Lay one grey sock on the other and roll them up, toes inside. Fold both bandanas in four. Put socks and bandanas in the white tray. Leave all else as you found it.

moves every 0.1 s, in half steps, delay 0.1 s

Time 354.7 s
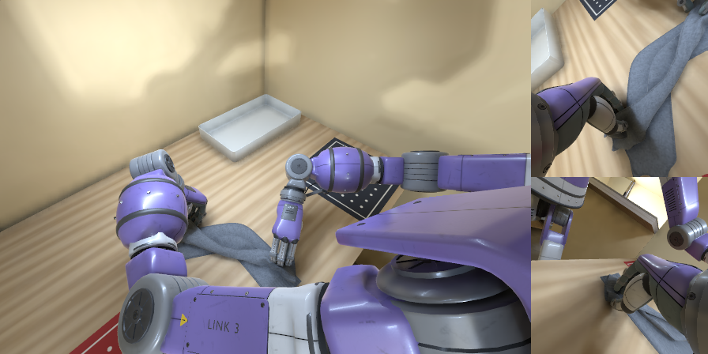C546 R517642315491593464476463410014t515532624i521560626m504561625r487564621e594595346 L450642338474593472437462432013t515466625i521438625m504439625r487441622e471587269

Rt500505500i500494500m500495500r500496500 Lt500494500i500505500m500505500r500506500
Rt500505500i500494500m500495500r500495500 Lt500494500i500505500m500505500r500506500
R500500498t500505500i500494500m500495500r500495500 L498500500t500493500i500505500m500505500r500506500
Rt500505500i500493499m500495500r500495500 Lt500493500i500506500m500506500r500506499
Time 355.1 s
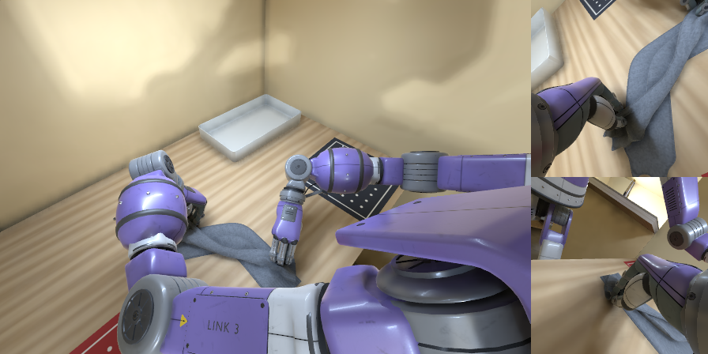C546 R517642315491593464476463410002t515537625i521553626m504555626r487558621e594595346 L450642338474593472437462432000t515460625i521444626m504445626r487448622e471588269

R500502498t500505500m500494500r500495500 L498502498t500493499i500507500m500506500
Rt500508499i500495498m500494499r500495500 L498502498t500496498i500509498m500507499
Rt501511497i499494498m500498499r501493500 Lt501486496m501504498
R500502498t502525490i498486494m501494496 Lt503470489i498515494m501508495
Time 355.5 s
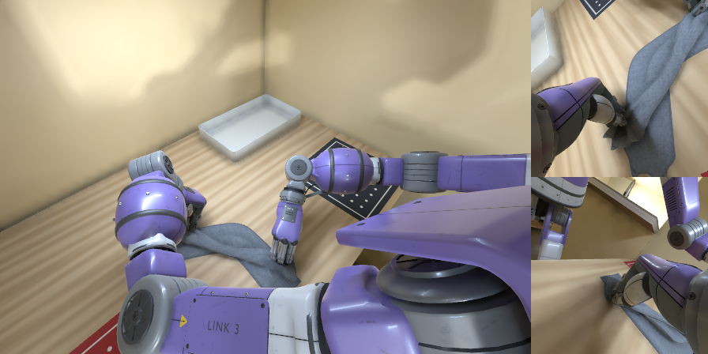C546 R517642315491593464476463410000t515538626i522550625m504550626r487552622e594595346 L450642338474593472437462432000t515462626i521447626m503450627r487453621e470588269

Rt505538481i497479489m501490494 Lt505457481i497522490m502511494
Rt505540479i496476488m501489494 Lt505455478i498525488m502513493
Ri496477488 Lt505456477
Rt506536480
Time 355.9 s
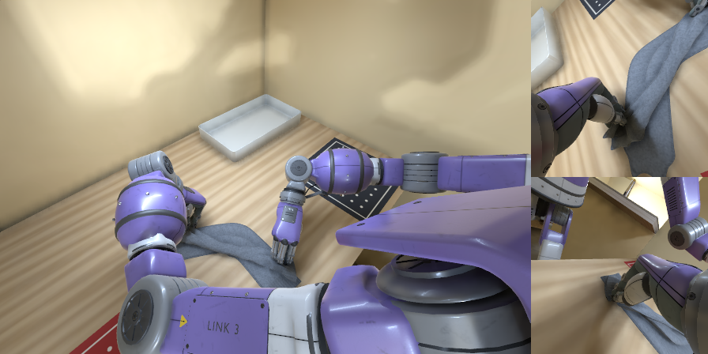C546 R517642315491593464476463410000t514543624i522549625m503549625r488547622e594596346 L450642338474593472437462432000t515458626i522445627m502451626r487453621e470587269

Lt505458478m503510494
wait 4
R500492500
R500484500500502500500t504525487i497486493m501496496r499505501
R502484502502508500500t502501497i500504499m501510499r499511501e515492513
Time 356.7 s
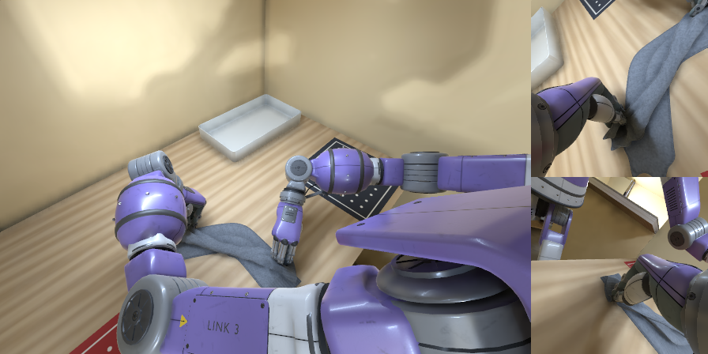C546 R517641315491593464476463410000t514543624i522549625m503550625r488547622e595595347 L450642338474593472437462432000t515457626i521445627m502451626r487453621e470587269

R504488502506514499500t501483500i499518501m500520500r500519500
R506492503510522495500t501478501i498520501
R506496501513528493500t501479501i498519500m500513501r501508499
R506496501512530495500t500491500i499508499m500505500r500507500
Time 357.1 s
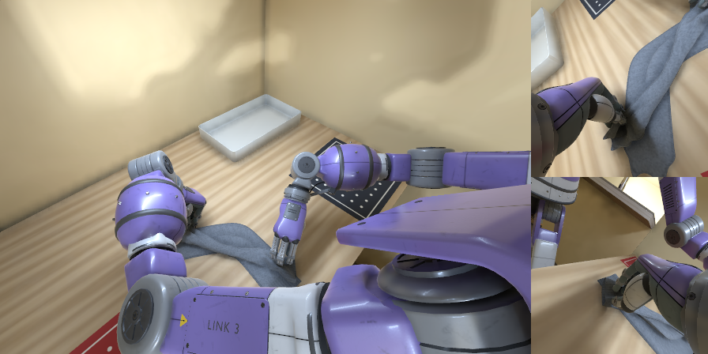C546 R518639315489595471463469412027t515526624i522567626m504569625r488566622e602594350 L450642338475593472437462432000t515457626i521445627m502451626r487453621e471587269

R508496503512528495500t500499500
R508496503510528495500
R506496503510526495500
R504498500506514497500
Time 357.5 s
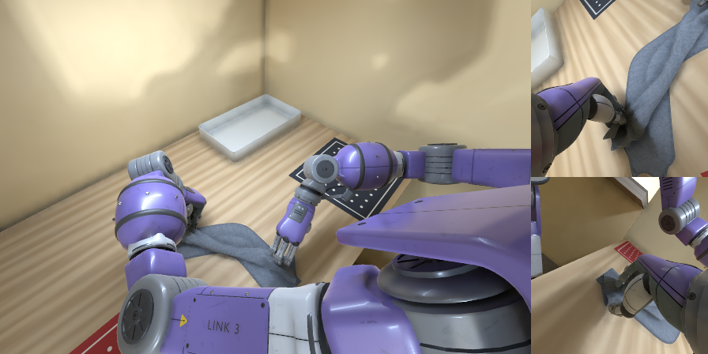C546 R519638316488598483444479420035t515522624i521572625m504572625r488571622e609594353 L450642338475593472437462432000t515457626i521445627m502451626r487453621e471587269

hold
hold
hold
hold
R500506500
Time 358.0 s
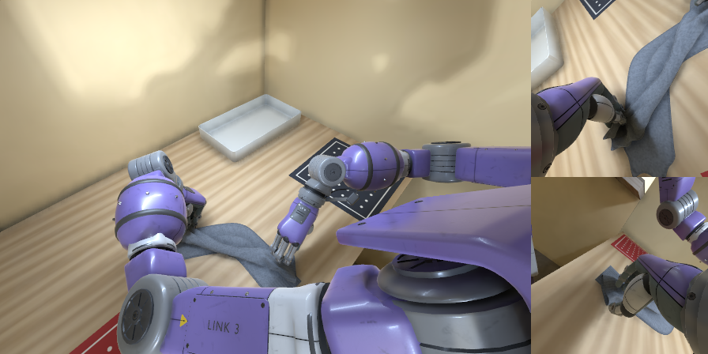C546 R519638316488598485441481422035t515522624i521572625m504572625r488571622e609594353 L450642338474593472437462432000t515457626i521445627m502451626r487453621e471587269

R498518500500496500500
R496526500500494500500
R496528502500494500500
R498522502500496500500
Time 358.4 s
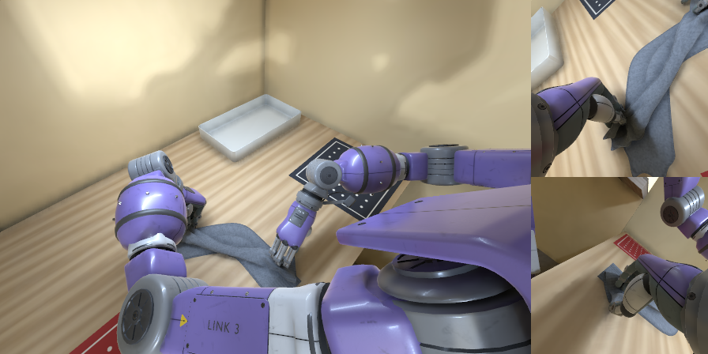C546 R519642316489598484443481420035t515522624i521572625m504572625r488571622e608595352 L450642338474593472437462432000t515457626i521445627m502451626r487453621e471587269

R500518500500498500500t499500500
R500514500 L498502500500500498500
R500510500t498499500
R500508500t497498501
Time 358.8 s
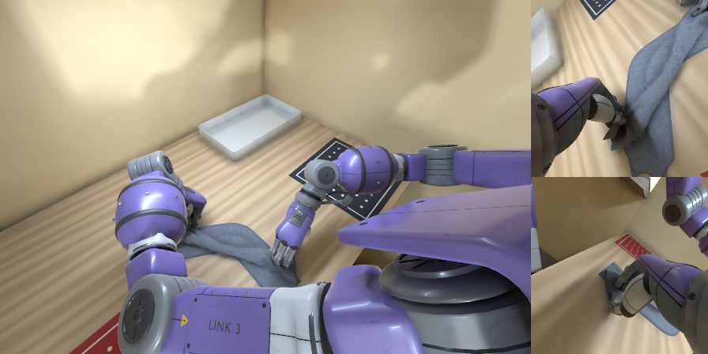C546 R519642317489598485444481419033t517524624i521572625m504572625r488571622e607595352 L450642338475593472437463432000t515457626i521445627m502451626r487453621e471587269

R500506500
hold
R500506500t497498501
R500506500498500502500t498504500i500496500m500496500r500495500
R498508498496500504500
R498508498496500504500t499505499m500496500r500494500
R496506496496500504500t499505500i500496500m500496500r500494500
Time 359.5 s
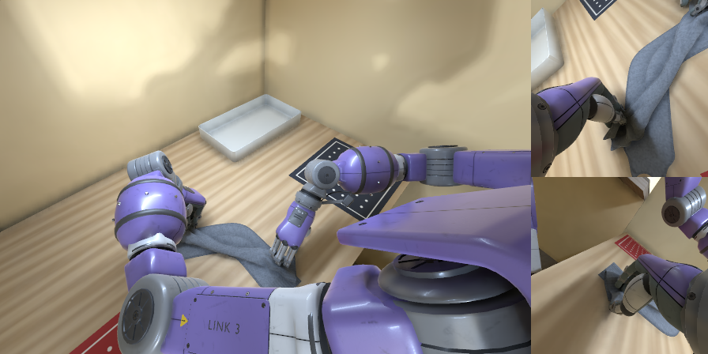C546 R519642316488598483444479420028t516526624i521568625m504568625r488567622e608596351 L450642338475593472437463432000t515457626i521445627m502451626r487453621e471587269

R496506496494500503500m500496500r500494500
R496506496494500503500t500503500i500496500m500496500r500494500
R498506496496500504500t500504500i500496500m500496500r500494500
R498506496496500504500i500496500m500496500r500494500
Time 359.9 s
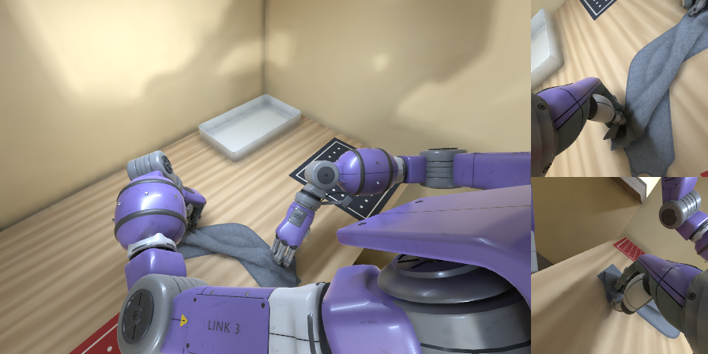C546 R518642316486597480445476420018t515530624i521564625m504564625r488559622e608597350 L450642338475593472437463432000t515457626i521445627m502451626r487453621e471587269

R498506496494500503500t500503500i500496500m500496500r500494500
R496506496494500503500t500503500i500496500m500495500r500494500
R496506496496500504500t500503500i500496500m500495500r500494500
R498506496496500504500t500503500i500496500m500495500r500494499
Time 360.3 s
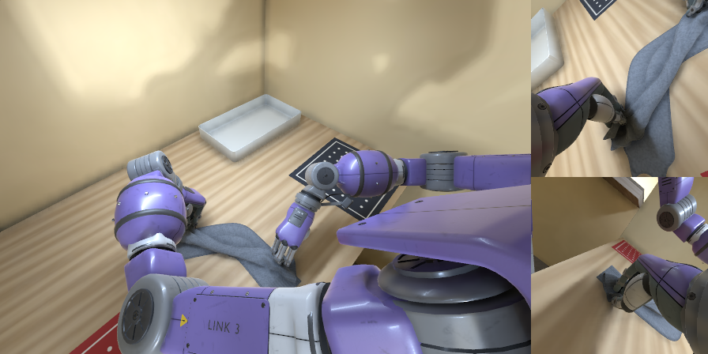C546 R517643315484596476446471421008t515536624i521559625m504558625r487552622e609598349 L450642338475593472437463432000t515457626i521445627m502451626r487453621e471587269

R498506496496500504500i500496500m500495500
Rt500502501i500496500m500495500
Rt500502501i500495500m500495500
Rt500503501i500495500m500494500
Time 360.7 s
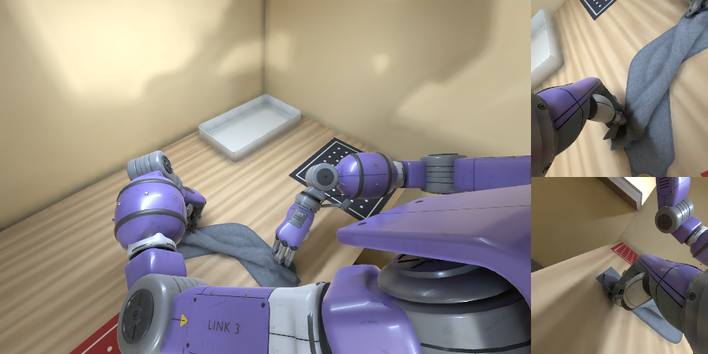C546 R517643314482595474446469422000t516539624i521555626m504552626r487547621e609599349 L450642338475593472437463432000t515457626i521445627m502451626r487453621e471587269

Rt499505500i500494499
Rt499502500m501497499
Rt501516494i498489496m501493496
Rt503529487i497481492m501489494
